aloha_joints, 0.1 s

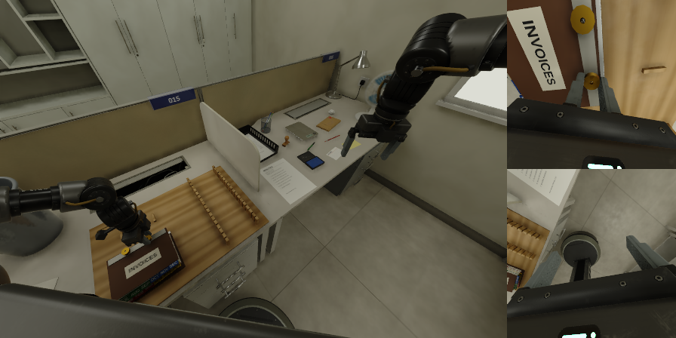R joints 125 28 -126 90 -72 30 147, 568 -285 428, 0 0 -100, 0 -100 0, 110. L joints 70 72 -107 112 -58 -19 -120, 343 464 98, 0 0 -100, 91 41 0, 24. Torso joints 831. Base. Camera 130 9 777, 69 8 -72, 12 -99 0
[1.214, 1.250, -1.861, 1.959, -1.012, -0.327, -2.086, 0.22, 2.184, 0.489, -2.201, 1.579, -1.256, 0.530, 2.574, 1.00, 0.831, 0.000, 0.000, 0.000]

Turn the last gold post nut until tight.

[1.222, 1.251, -1.867, 1.960, -1.014, -0.324, -2.579, 0.00, 2.184, 0.489, -2.201, 1.581, -1.256, 0.530, 2.575, 1.00, 0.831, 0.000, 0.000, 0.000]
